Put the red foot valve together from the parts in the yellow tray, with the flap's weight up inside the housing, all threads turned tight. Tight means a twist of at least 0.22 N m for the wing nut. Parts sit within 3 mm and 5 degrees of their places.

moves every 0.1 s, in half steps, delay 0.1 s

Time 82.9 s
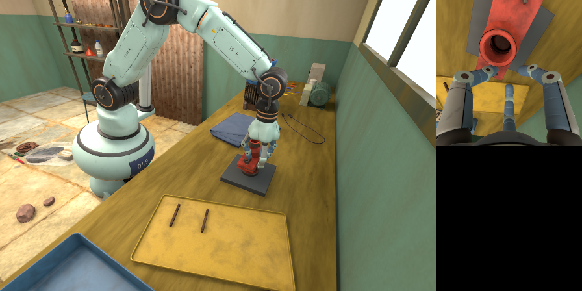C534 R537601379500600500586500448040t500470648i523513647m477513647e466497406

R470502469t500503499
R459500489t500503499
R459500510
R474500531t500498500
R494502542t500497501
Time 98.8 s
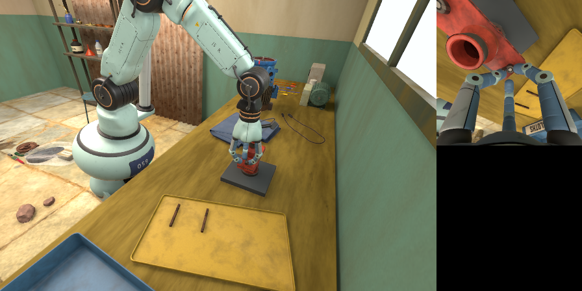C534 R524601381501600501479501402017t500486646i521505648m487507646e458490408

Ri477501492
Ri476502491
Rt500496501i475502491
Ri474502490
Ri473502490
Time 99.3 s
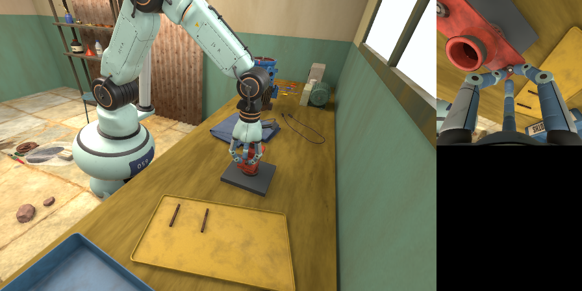C534 R525601381501600502478502402017t500486646i520505648m487507646e458490408

R502500499500498500500t500496502i472502489
R502500499498492501500i472502489
R501498498498484501500i471502488
R501498498499478502500t500496502i470503488
R499498498499472502500i470503487
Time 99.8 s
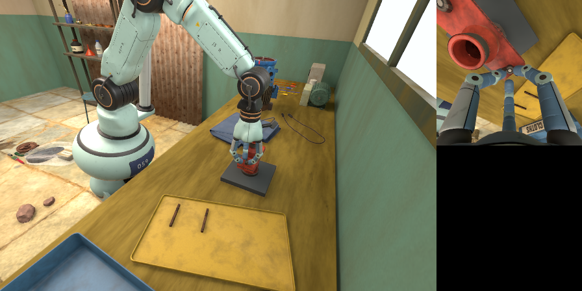C534 R525601380501600501488501401016t500485647i517506648m487507646e458490408

R497494497498470501500i471503486
R494476494498476501500
R493458490500486500500i472501486
R490454488500494500500
R493466492t500502498i497501498
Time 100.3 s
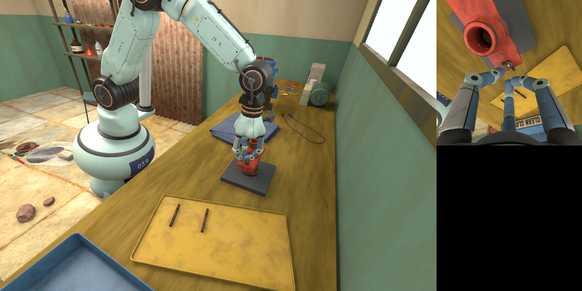C534 R525595379501600500509500400015t500482648i495512639m486507647e457489409

R499484496i513501507
Rt500502499i516500508
Rt500501500i513500506
Rt500501500i510495503
hold
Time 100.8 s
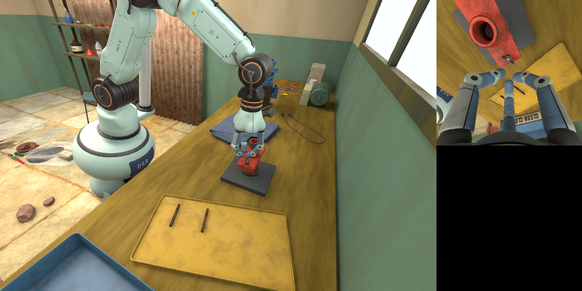C534 R524592378500600500509500400014t500484647i508512646m487507647e455488409

hold
R500486500t500488500i512505500m490506500
R500472500t500477500i521512500m480512500
R494450502499500496500
R485440507495500491500
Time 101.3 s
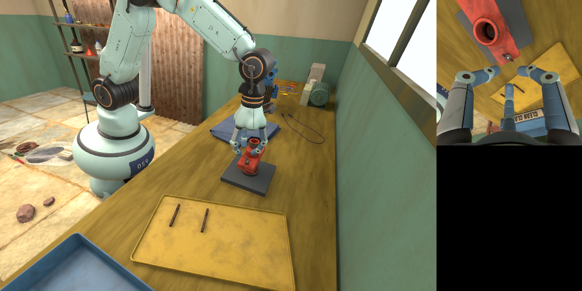C534 R524588378501600500509500400044t500469647i525514647m475515647e454487410

R465456517492500481500
R449478524488500474500i501501500
R435492528486500469500
R430496532486500467500
R430498532487500471500
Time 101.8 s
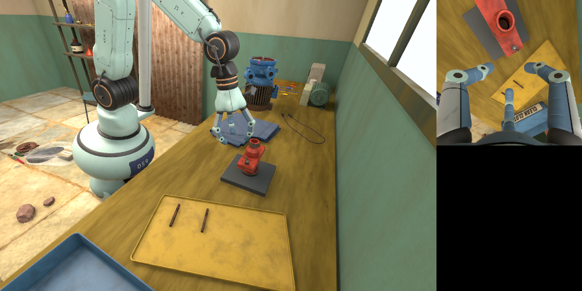C534 R512580383523597490508488401060t500462647i533519647m467519647e433477419

R435502528488498474500
R454504520490498482500
R471502513495500489500
R487502506
hold
